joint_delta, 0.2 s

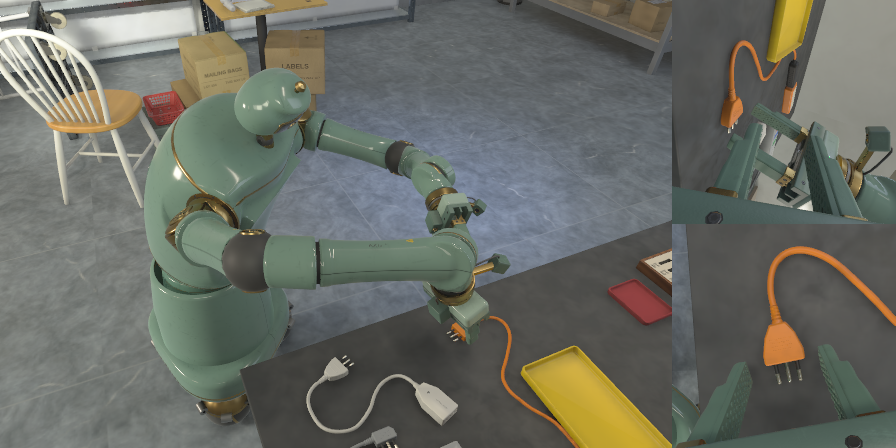R joints -23 144 52 71 -74 85 -54, 736 -258 34, 18 25 -95, 78 -62 -1, 55. L joints 108 8 -61 85 -135 49 -86, 725 -154 94, 49 -83 -26, 16 -20 97, 36. Torso joints 13. Camera 716 -863 741, -25 72 -64, 94 33 0

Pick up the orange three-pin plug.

R484493503513496476514500 L499500500499501499499500
